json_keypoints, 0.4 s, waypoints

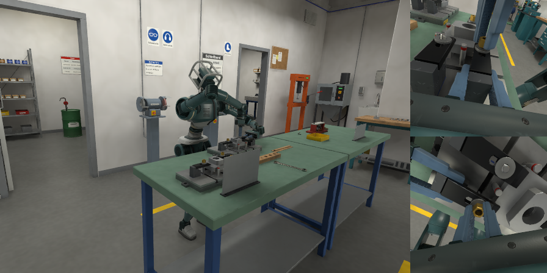R 397 31 113, 0 0 -100, 61 -79 0, 16. L 404 84 75, -12 -97 -21, -99 12 0, 30. Base. Camera 1372 -1460 502, -65 73 -23, 74 67 3
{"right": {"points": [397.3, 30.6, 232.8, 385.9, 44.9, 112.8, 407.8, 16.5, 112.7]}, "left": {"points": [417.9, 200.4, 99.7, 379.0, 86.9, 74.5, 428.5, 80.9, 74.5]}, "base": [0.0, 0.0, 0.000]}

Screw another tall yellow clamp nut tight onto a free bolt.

{"right": {"points": [396.7, 32.0, 233.2, 399.0, 41.2, 113.2, 393.8, 21.9, 113.3]}, "left": {"points": [418.1, 200.8, 99.4, 393.8, 85.5, 74.5, 413.7, 83.1, 74.5]}, "base": [0.1, -0.1, 0.000]}
